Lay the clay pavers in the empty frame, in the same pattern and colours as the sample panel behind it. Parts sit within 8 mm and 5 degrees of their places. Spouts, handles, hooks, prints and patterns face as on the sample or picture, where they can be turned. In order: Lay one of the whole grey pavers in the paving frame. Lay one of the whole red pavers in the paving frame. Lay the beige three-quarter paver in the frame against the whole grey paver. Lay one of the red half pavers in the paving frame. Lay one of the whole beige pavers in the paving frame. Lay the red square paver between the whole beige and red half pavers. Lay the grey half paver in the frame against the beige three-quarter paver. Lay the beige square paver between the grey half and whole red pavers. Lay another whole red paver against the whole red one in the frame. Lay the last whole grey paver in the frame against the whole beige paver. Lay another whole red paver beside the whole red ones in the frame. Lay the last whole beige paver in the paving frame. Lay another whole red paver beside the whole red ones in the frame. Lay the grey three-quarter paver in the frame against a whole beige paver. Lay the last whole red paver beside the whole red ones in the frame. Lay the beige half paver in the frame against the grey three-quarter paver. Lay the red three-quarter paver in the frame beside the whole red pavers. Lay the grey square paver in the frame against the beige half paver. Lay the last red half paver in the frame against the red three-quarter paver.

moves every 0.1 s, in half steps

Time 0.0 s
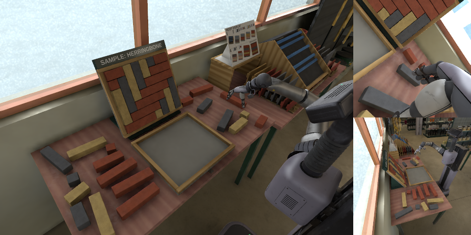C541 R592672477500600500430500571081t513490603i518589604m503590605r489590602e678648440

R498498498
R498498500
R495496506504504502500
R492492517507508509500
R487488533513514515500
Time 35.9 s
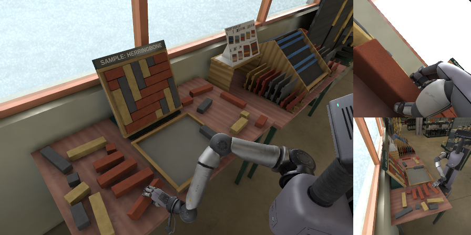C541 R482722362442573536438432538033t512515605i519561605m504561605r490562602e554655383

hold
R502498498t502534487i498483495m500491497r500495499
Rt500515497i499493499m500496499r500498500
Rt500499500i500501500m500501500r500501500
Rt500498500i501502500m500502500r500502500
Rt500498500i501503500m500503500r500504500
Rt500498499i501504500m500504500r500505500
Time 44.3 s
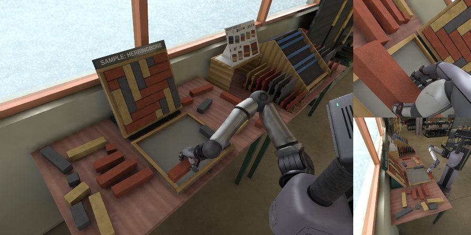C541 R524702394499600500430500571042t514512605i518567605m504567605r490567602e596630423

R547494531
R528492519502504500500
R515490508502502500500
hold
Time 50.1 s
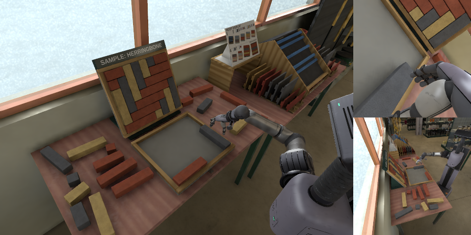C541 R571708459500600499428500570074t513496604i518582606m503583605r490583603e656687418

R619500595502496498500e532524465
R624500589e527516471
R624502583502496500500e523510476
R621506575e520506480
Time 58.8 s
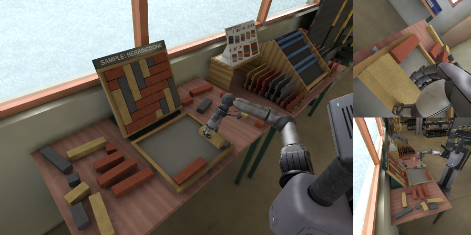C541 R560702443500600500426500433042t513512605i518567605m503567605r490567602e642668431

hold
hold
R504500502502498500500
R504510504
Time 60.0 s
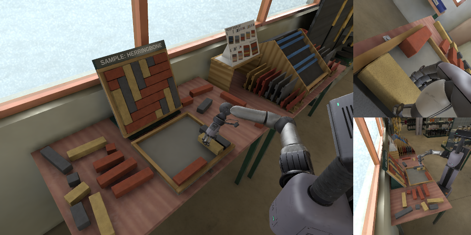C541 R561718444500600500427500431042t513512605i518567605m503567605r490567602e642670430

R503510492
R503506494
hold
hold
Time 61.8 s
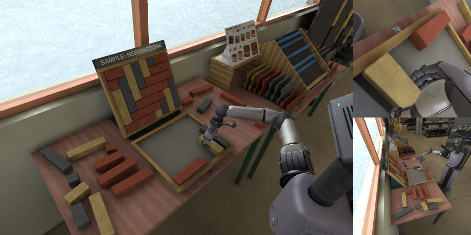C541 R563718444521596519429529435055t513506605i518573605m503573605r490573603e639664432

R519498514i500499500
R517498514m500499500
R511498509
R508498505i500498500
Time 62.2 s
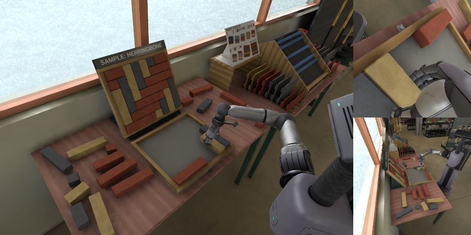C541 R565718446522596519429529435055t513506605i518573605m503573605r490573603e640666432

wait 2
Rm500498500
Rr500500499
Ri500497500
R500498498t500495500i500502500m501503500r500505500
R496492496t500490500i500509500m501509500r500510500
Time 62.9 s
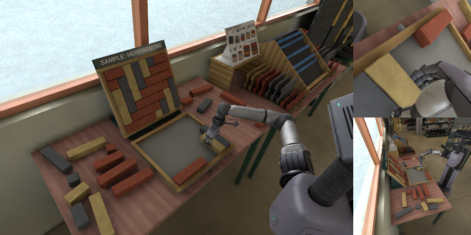C541 R565718446522596520429529435055t513506605i518573605m503574605r489573602e640666431

R493484491i500510500m501511500
R491466491495500506500m500507500r500505500
R493454493491500511500i500502500m499502500
R503454506491504511500m499499500
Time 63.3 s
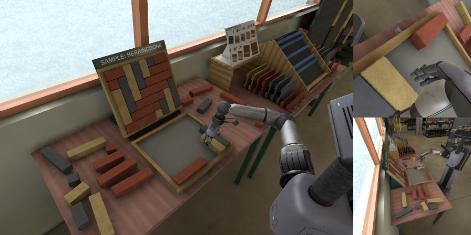C541 R564714445520596518429527435075t513496605i518583605m504583605r489583602e640666432

R514460520493510509500i500499500
R530470541495520508500
R542476561495528506500
R560484580495536508500
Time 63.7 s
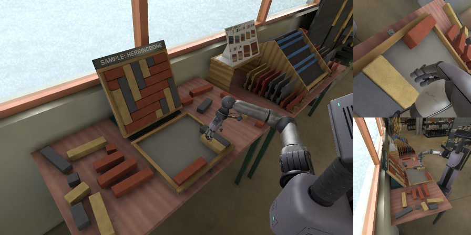C541 R568709450516598513422520440074t513496605i518582605m503583605r489583602e643670430

R573490592493542507500
R583494597495546510500
R589496595495548510500e526542479
R593498592495550510500
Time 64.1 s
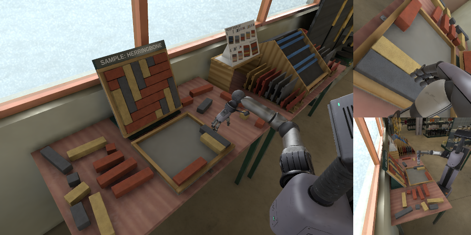C541 R579707465513599506410514459074t513496605i518582605m503583605r489583602e648676427

R596500588497550510500
R600500583497550510500
R603500577499548510500
R605498571499548512500
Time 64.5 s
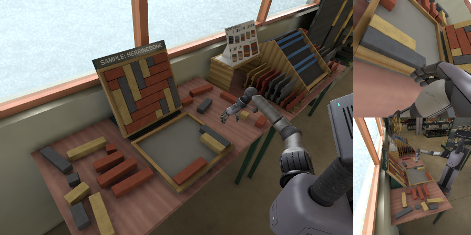C541 R593708477509600501402509482074t513496605i518582605m503583605r489583602e652681424

R608498567501548512500
R612498562501550510500e520518482
R615498556501550510500
R620500550501550506500
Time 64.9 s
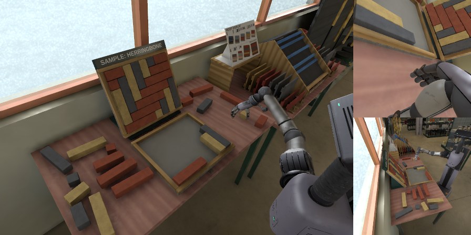C541 R610707487502600500400502508074t513496605i518582605m503583605r489583602e655683421

R622500547502550504500
R624502543502550500500
R627502537500550500500e519496488
R624506531500548498500
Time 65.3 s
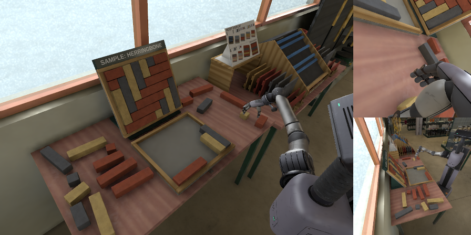C541 R631708496499600500407499537074t513496605i518582605m503583605r489583602e659683418

R616508524500544498500
R599512518500538498500
R579512512500530498500
R554510507500520498500
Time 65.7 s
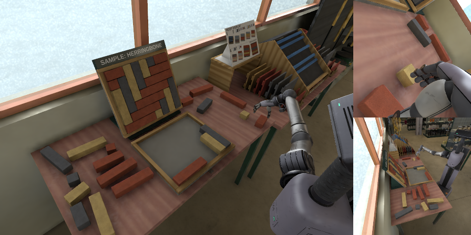C541 R648710499500600500418500557074t513496605i518582605m503583605r489583602e662682417

R532508503502512500500
hold
hold
R500498498
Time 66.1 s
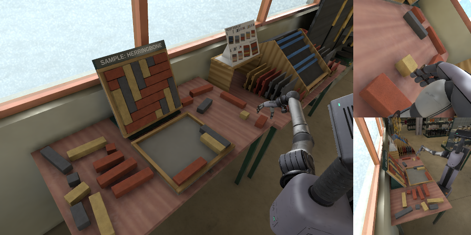C541 R652711500499600500421499561074t513496605i518582605m503583605r489583602e663682416

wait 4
R496498500
hold
hold
hold
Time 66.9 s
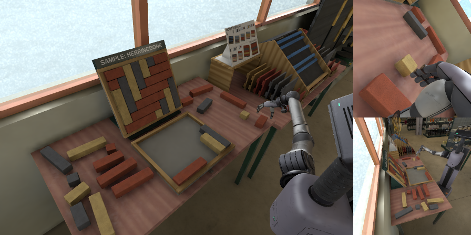C541 R652711500499600500421499561074t513496605i518582605m503583605r489583602e663682416

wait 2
Re510486497
Re521474494
R498500498e529460491
R498500498e529456493
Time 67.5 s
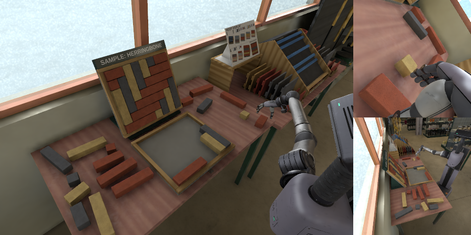C541 R652711500500600500421499561074t513496605i518582605m503583605r489583602e665679415

Re527452493
Re523450494
Re518448498
Re514450497
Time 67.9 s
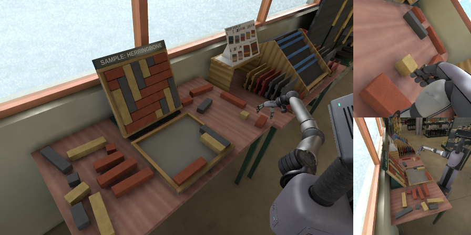C541 R652711500500600500421499561074t513496605i518582605m503583605r489583602e669672414

hold
hold
hold
hold
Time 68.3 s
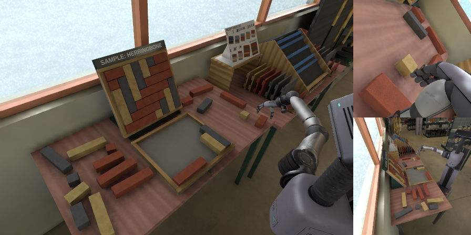C541 R652711500499600500421499561074t513496605i518582605m503583605r489583602e671667414

hold
R498512498498502498500t500502500i500498500m500498500r500498500
R498526498t500510500i500490500m500490500r500490500
R498542498t500510501i500495501m500497500r500494500
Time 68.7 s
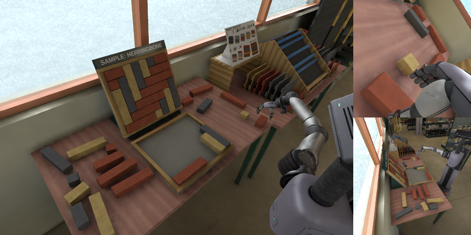C541 R652712500500600500421500561068t513499605i518579606m503580605r489580602e671668414

R496550500t500501500i500498500m500498500r500498500
R496550498t500503500i500497500m500496500r500497500
R496544498t500513500i500492500
R498532498t500500499i500500499m500497500r500497500
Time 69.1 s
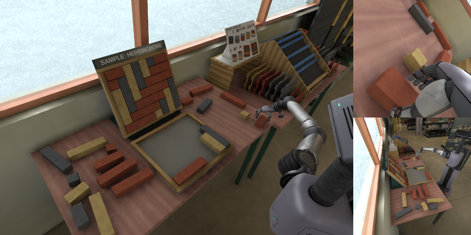C541 R652721500500600500421500562050t513509605i518572606m503573605r489574602e670670414

R500522498t500503500i500499500m500498500
Rt500496500r500499500
Rt500499500i500499500
hold
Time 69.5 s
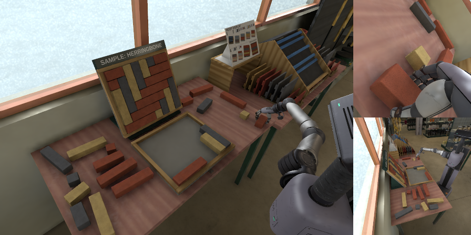C541 R652723500500600500421500562053t513507605i518572605m503572605r490573602e669672414

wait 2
Rt500502500i500496500m500496500r500496500
Rt500503500i500495500m500495500r500495500
Rt500504500m500495500r500495500
Ri500501500m500500499r500495500
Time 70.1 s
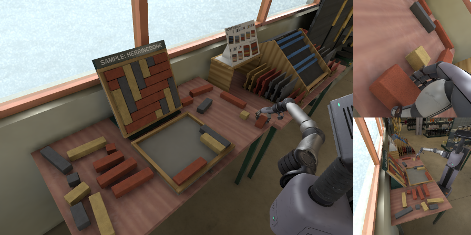C541 R652723500500600500421500562047t513509605i518569605m503568606r490568602e669672414

Rt500504500m500501500r500495500
R498498498t501513498i500492499m500495499r500498500
Rt502528494i500483497m500490498r500496499
Rt503538487i500477495m500487497r500494499
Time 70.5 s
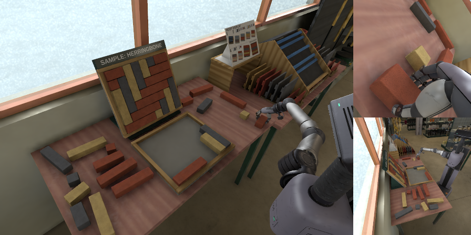C541 R652723500500600500421500562043t513511605i518567605m503567605r489567602e669672414

hold
R496494498t503539486i499476494m501486497r501494499
R496490498r501493499
R496480498
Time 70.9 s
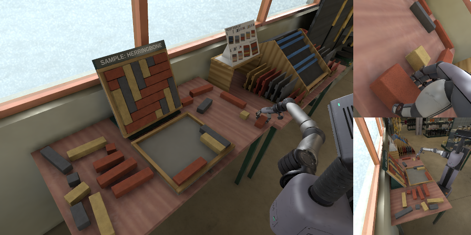C541 R652723500500600499421501562042t514512605i517567605m503567605r489567602e669672414

R496468498
R496452498
R496438498
R484422496500502500500
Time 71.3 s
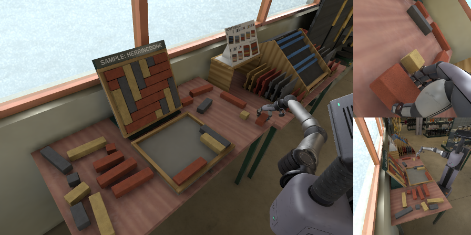C541 R652717500500600499421501562042t515512605i517567605m503567605r489566602e670669414

R466414495500504500500e509472493
R439418486500506500500t500539486e513474489
R414428477500508500500e516476485
R387446462500508500500e518478482
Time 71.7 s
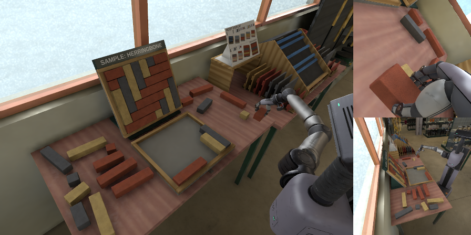C541 R643705498500600499423501564042t514512605i517567605m503567605r489566602e672665412

R370462453502508500500e516478485
R359478441500508500500e511482487
R356486435500508500500e504478496
R354492431500508500500
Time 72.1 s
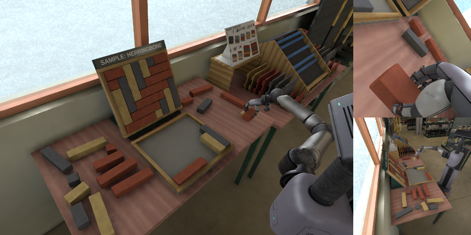C541 R625702491501600500426501567042t514512605i517567605m503567605r489566602e674661410

R354496429
R357496425500506502500
R359496423500506502500
R361496424500506502500
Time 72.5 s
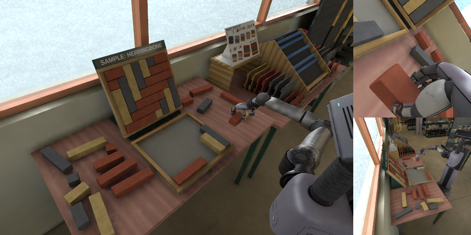C541 R603702481501600500428501570042t514512605i517567605m503567605r489566602e672658413

R361496422500506500500
R361496422
R363494422500504502500
R371494425500504502500
